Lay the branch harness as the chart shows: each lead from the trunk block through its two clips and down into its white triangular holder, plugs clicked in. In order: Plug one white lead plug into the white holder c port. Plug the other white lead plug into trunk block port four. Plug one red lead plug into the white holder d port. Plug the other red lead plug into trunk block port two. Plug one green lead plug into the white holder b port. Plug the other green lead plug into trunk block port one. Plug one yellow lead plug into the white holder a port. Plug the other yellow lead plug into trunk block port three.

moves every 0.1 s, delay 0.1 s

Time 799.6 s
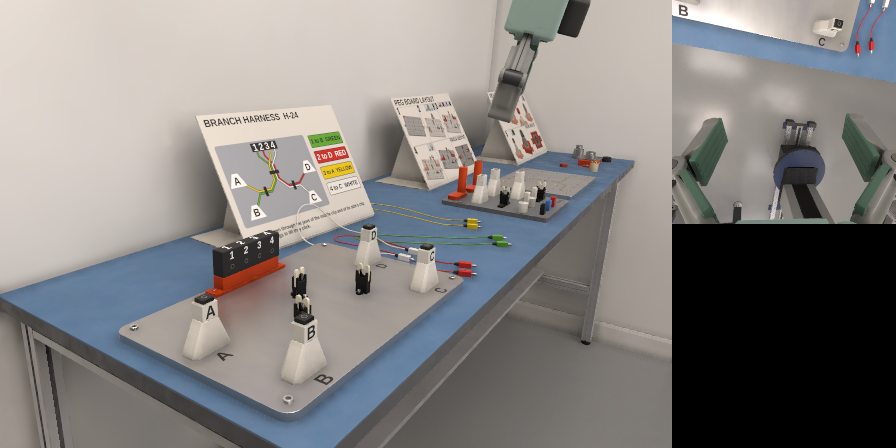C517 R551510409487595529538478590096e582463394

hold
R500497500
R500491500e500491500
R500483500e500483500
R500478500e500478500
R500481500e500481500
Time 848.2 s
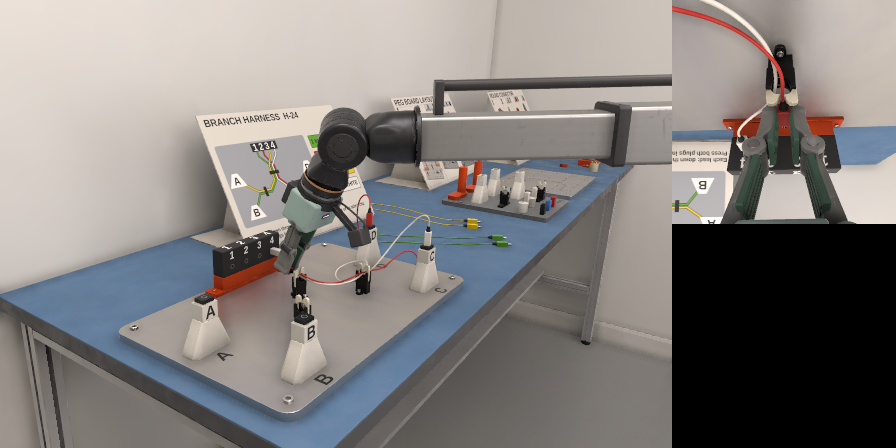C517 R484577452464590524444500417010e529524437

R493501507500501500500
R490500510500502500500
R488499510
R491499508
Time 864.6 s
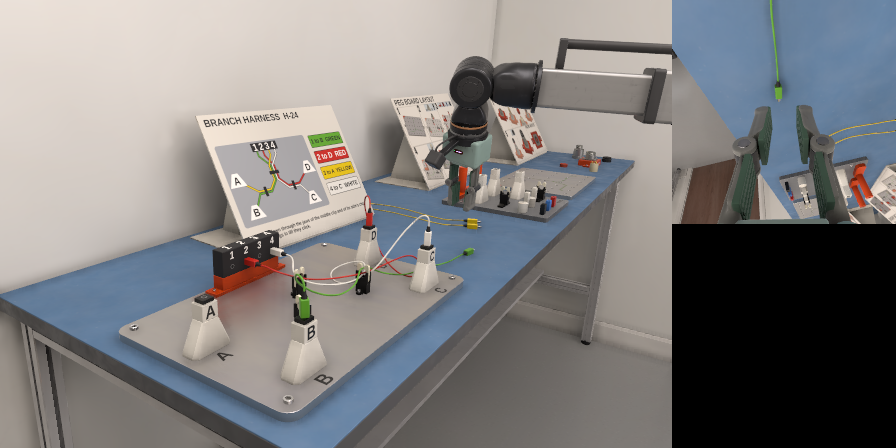C517 R565563503516594530426491567022e578512479

R509540515
R503529506
R501517502
hold
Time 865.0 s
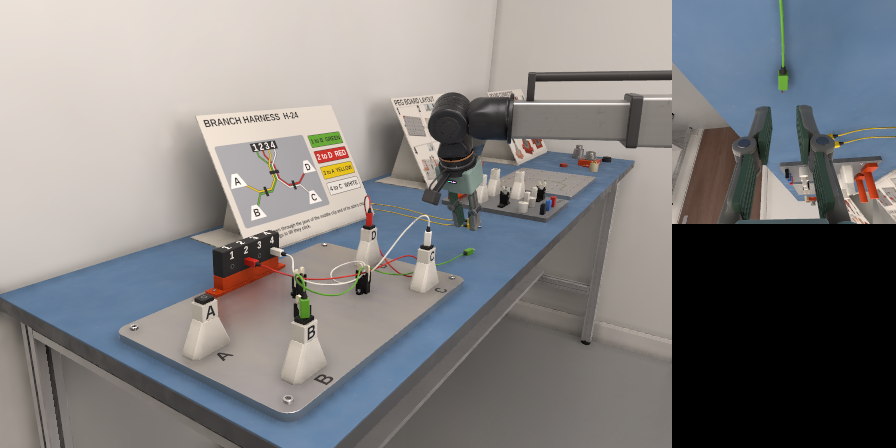C517 R568575508529590532425500567022e575523482

hold
hold
hold
R501506501500501500500
R503512503500502500500
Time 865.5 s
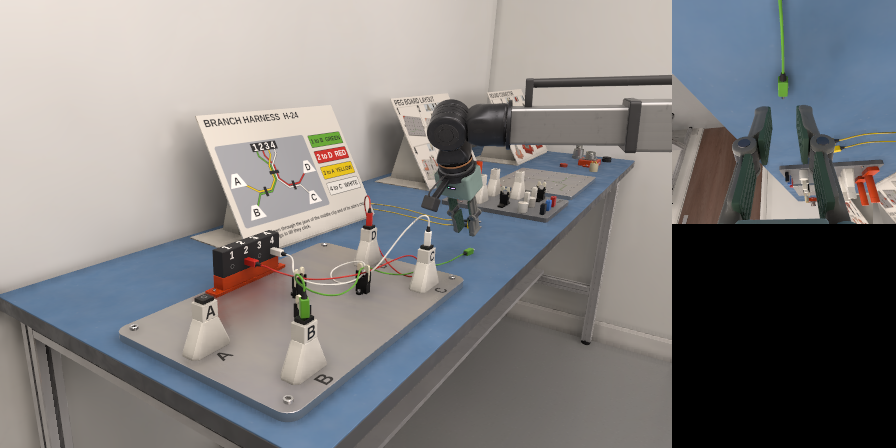C517 R568576509529590532425500567022e575524482

R505522506500503500500
R506528508500504500500
R505528506
R503523504
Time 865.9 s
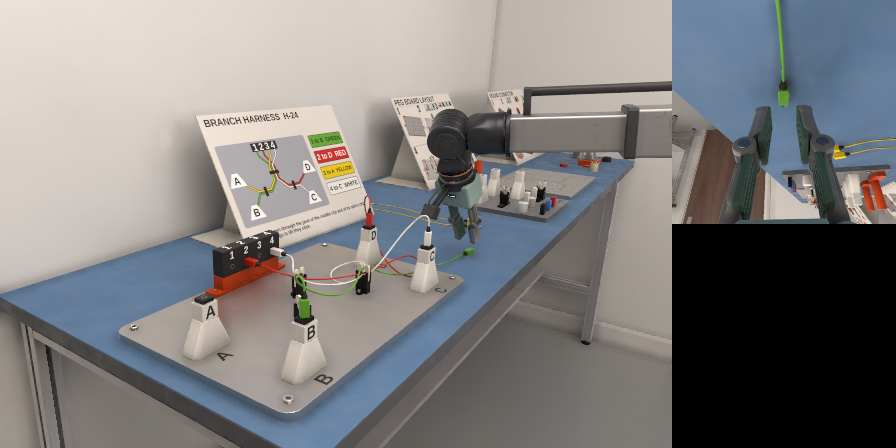C517 R569582510530590531427500569022e575528484

R501515501
hold
hold
hold
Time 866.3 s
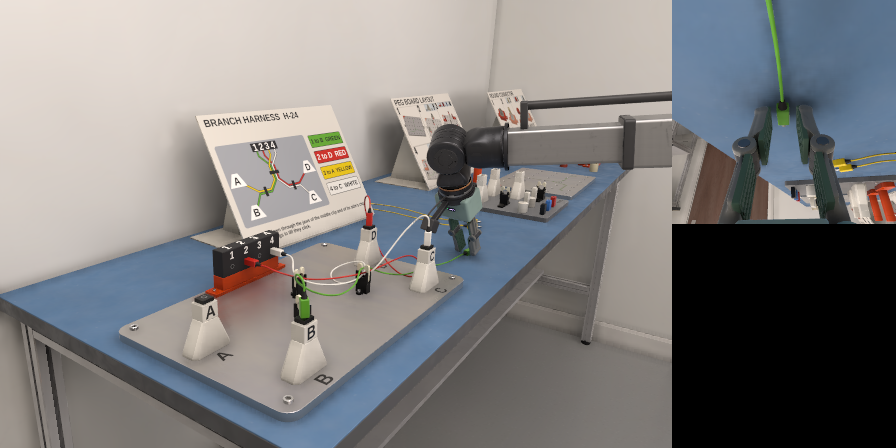C517 R570588511530590531428500570022e576533485

R500500500500500500478
hold
hold
hold
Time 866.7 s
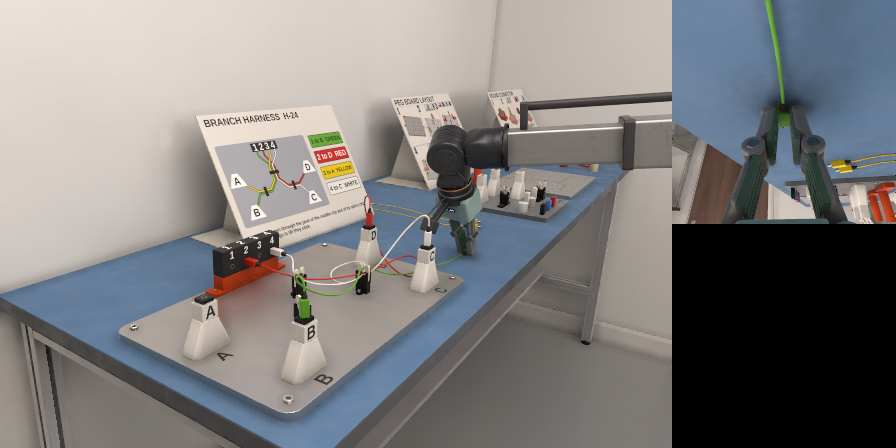C517 R570588511530590531428500570010e576533485

hold
hold
R500491500
R499480499
R494464492499499504500
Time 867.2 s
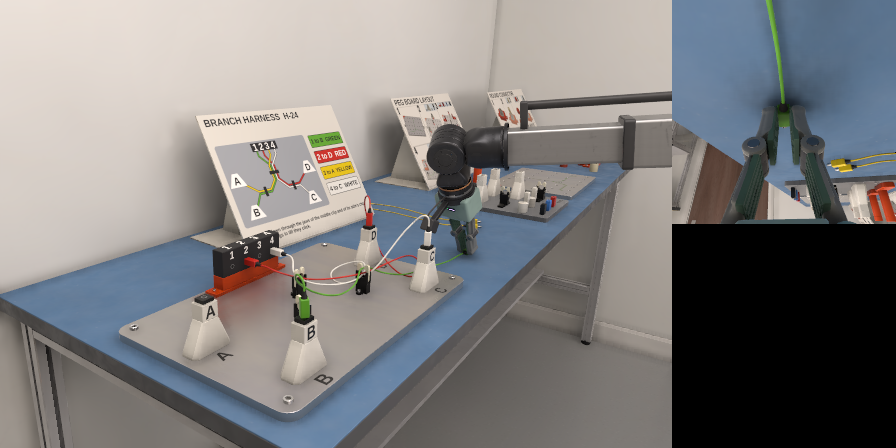C517 R570587511530590531428500570010e576533485

R486453483498498509500
R476447469497496517500
R467446457496495523500
R460446449495493528500
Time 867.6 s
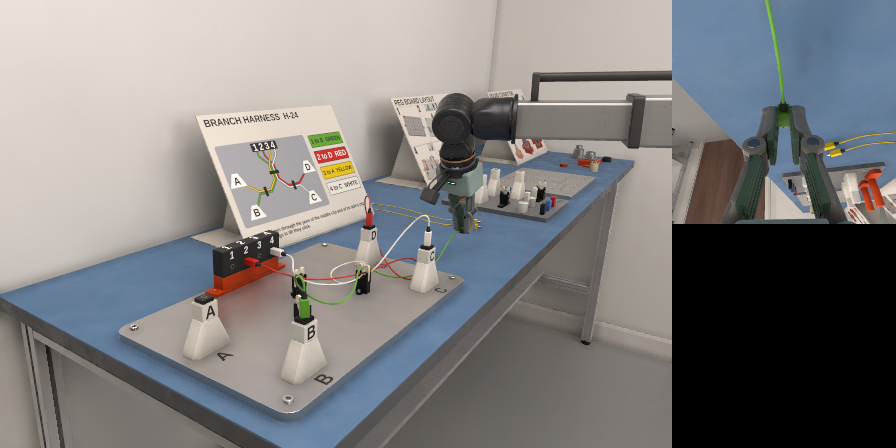C517 R564570503516594529427491568010e578516479

R457446444494493530500
R456446444493492531500
R456446443493493531500
R456446443493493531500
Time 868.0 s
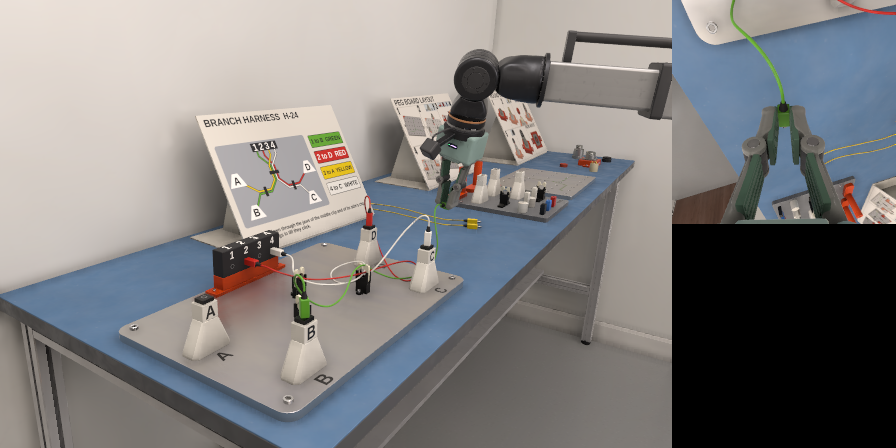C517 R550554486483596523427472563010e584501467

R456446443493493530500
R457448441493492528500
R458452438493492524500
R460458434494492519500
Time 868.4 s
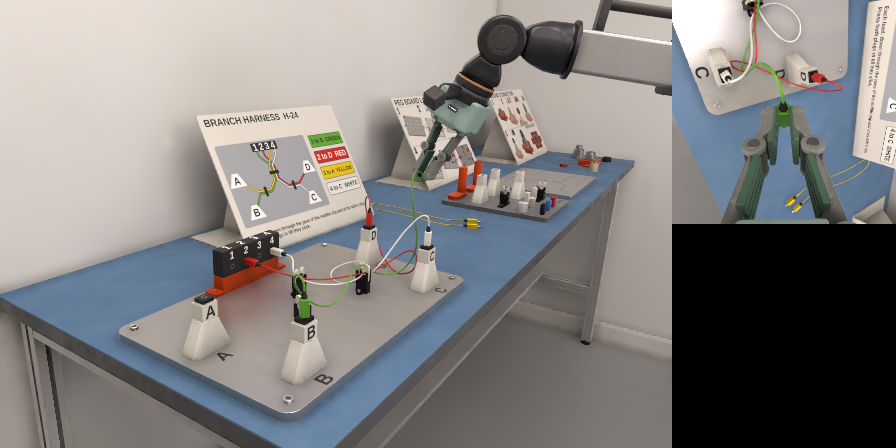C517 R537537468454588514434456560010e587491455

R462463431495492514500
R463469427496492509500
R464473424497492505500
R465476422498492502500
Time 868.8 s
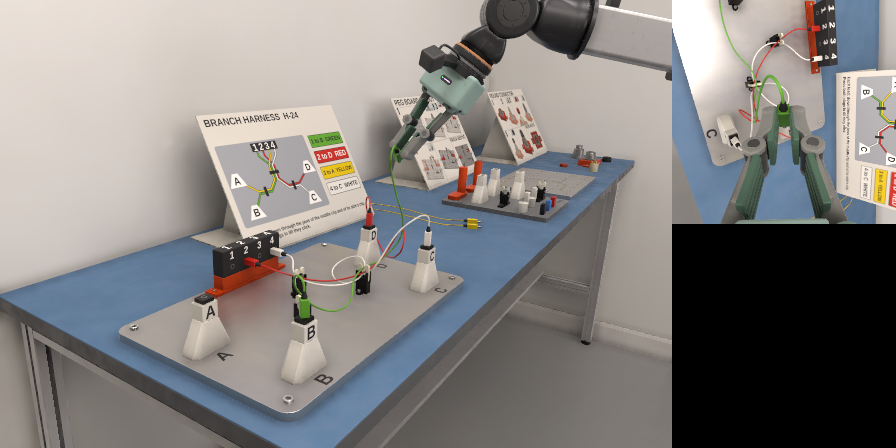C517 R525526446443582506435450557010e582485440

R466478422498491500500
R467478422498491500500
R466478422498491500500
R465480422498492500500
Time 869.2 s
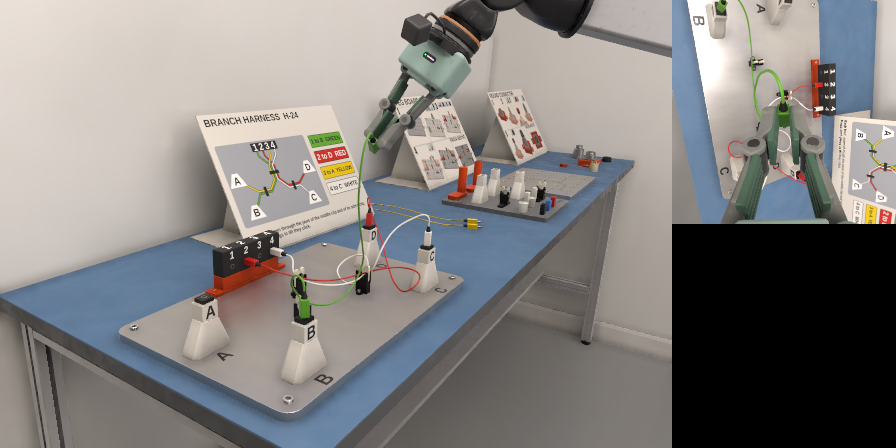C517 R514519421442582499430451551010e571478423

R463483422498492500500
R461488424498493500500
R458494426498493500500
R455501428498494500500
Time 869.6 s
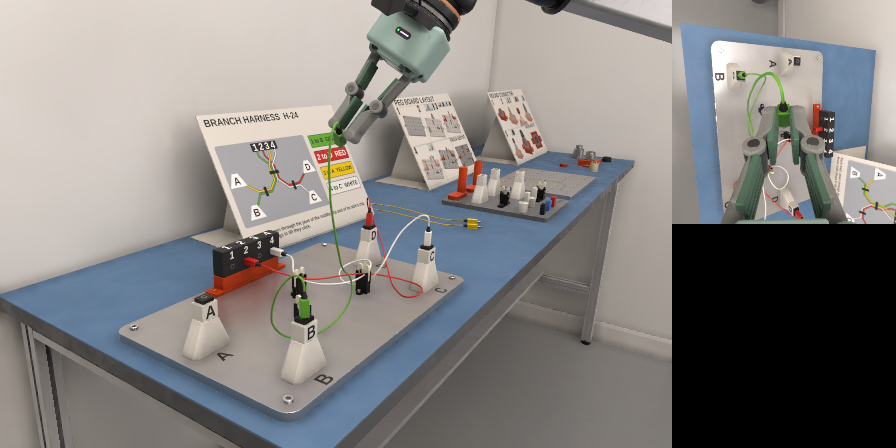C517 R502515397443582493426452547010e559474405

R451507429498495500500
R450512431498496500500
R449516436498496500500
R454525449498497500500
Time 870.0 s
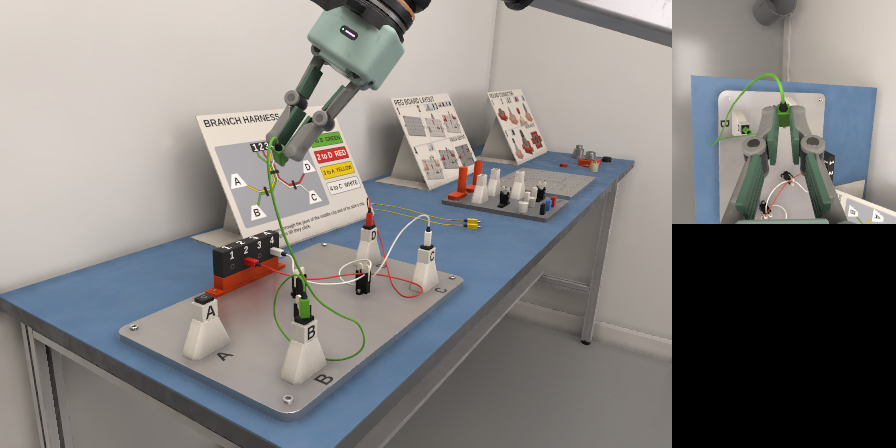C517 R487518376444582489423453544010e543476387

R459536466498499500500
R468550489498502500500
R476559509499504498500
R485561526503506492500
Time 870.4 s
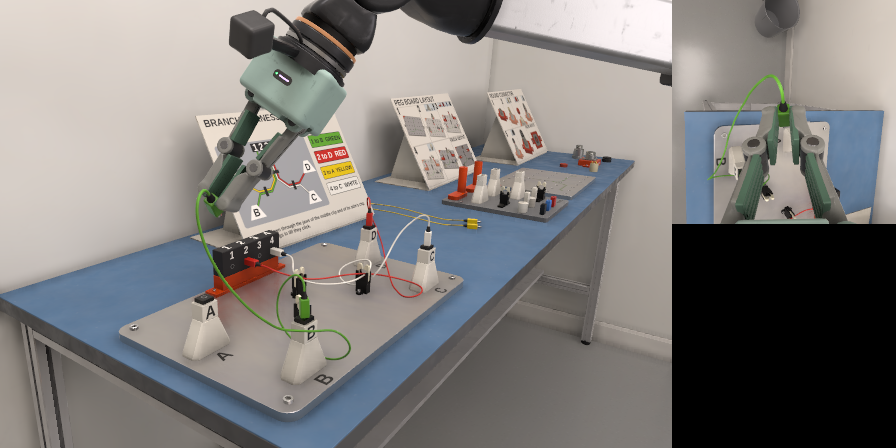C517 R475531368444582488423454545010e531488381

R493556538508508484500
R502545546514510474500
R509535551519512465500
R514527553523513459500
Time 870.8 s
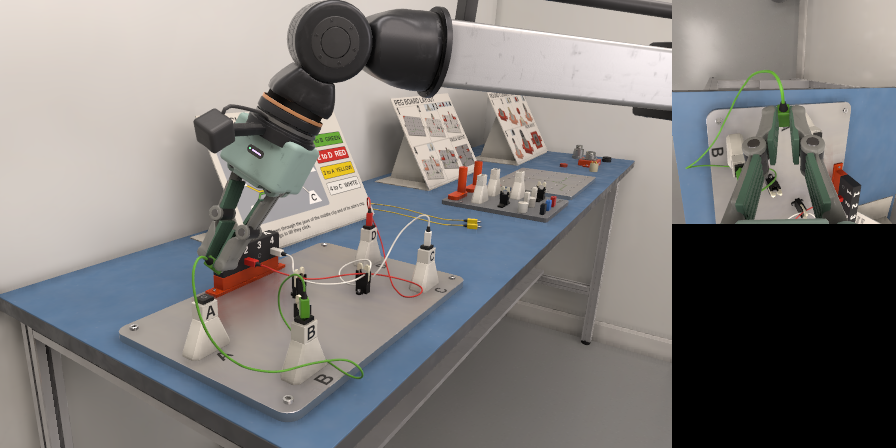C517 R474547381463593502419467548010e520496385

R517521555525513456500
R519520557524512461500
R521521559521510467500
R525525562516508474500
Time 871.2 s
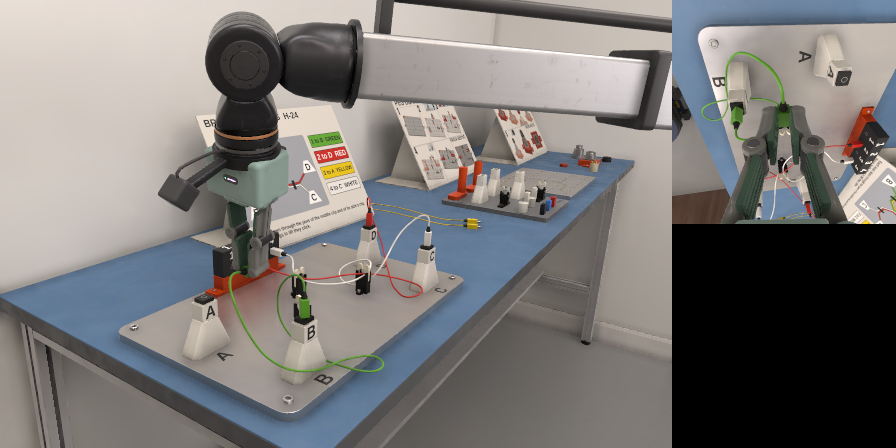C517 R479554396501597526416487552010e504499386

R529528565511506479500
R532531565506504486500
R532533561503502492500
R528530549
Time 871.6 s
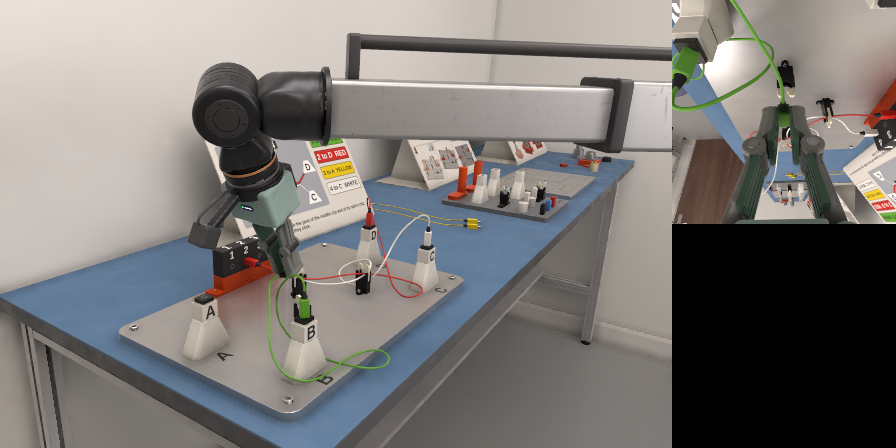C517 R489564419525590536418500557010e500513401

R522525536
R513521520
R505518508
R499520499
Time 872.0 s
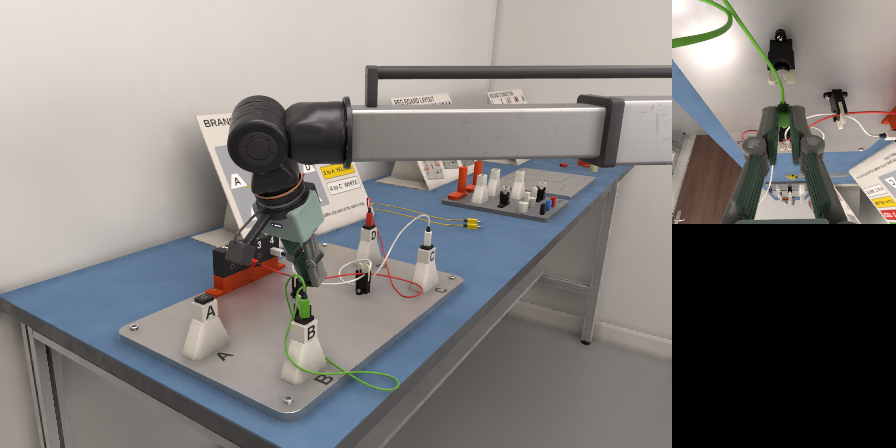C517 R494571428525590536418500557010e505520409

R497522496
R498518496
R499511499
R503504504
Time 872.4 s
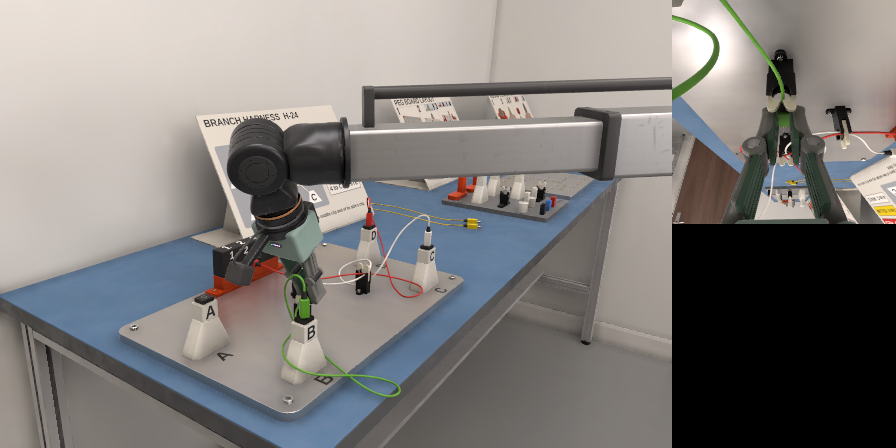C517 R494577427526590536418500557010e504524408

R506501508
R508500512
R509499512
R507499510
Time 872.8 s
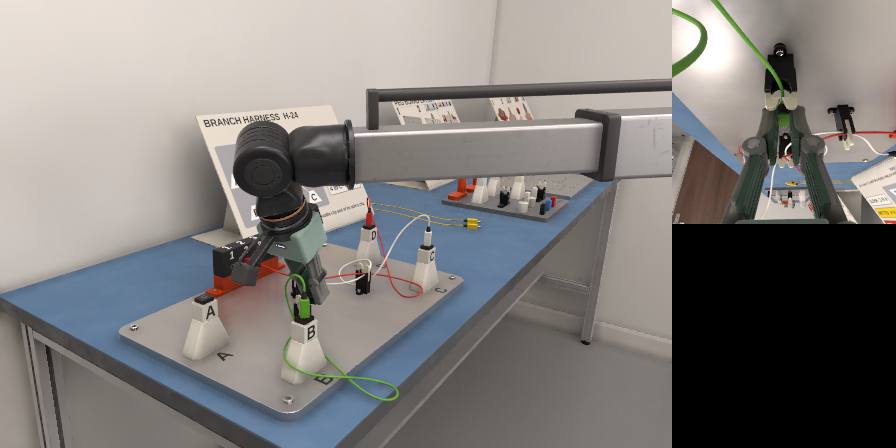C517 R496578429525590536418500557010e506525411

hold
hold
hold
hold
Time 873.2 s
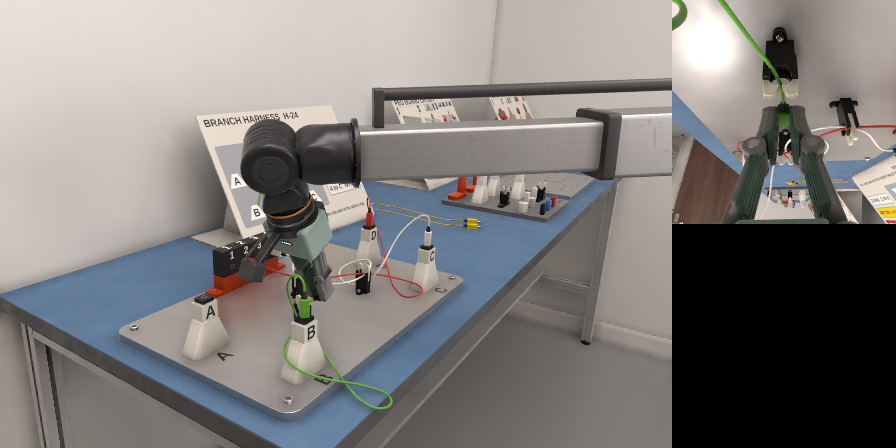C517 R497577431525590536418500557010e507525412

hold
R500498501500495500500
R500497504499489501500
R501493507499477501500
R502491511498466501500
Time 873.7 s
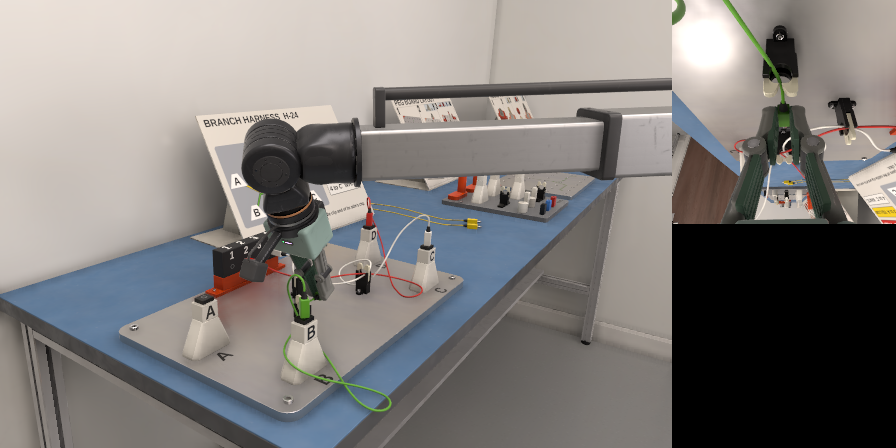C517 R497577431524590537416500554010e508525412

R502489514499456501500
R501488517500451500500
R498489519500449500500
R495490521500448500500
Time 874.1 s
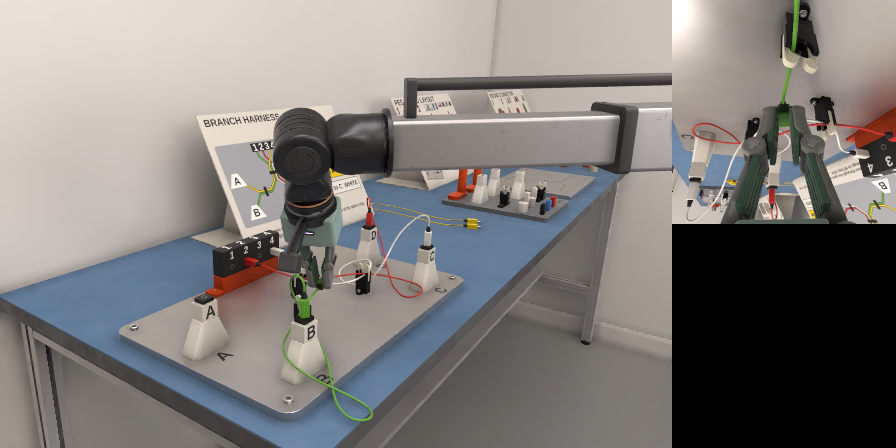C517 R497574436504591542400500509010e521521414

R491492523500448501500
R487493524501448501500
R480495527501450501500
R473497530502453501500
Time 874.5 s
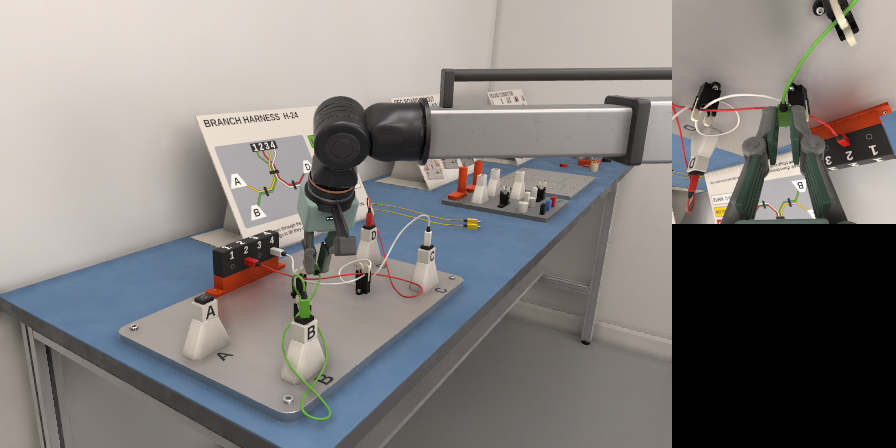C517 R494571443480590538411500454010e531519424

R470499530501460501500
R471500526501468501500
R481505517501479501500
R492511508
